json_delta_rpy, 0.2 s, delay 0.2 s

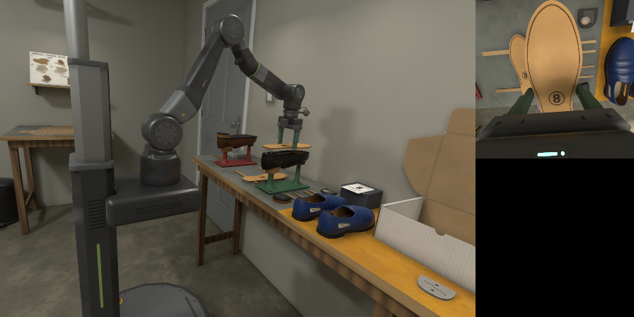R 607 -69 210, 0 0 -100, -2 -100 0, 85. Base. Camera -184 -858 394, 54 81 -24, 84 -54 8

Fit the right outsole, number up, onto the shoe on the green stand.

{"arm": {"position": {"x": 0.0, "y": 0.7, "z": -8.9}, "rotation": {"roll": 0.0, "pitch": 0.1, "yaw": -0.5}, "grip": 0.73}}
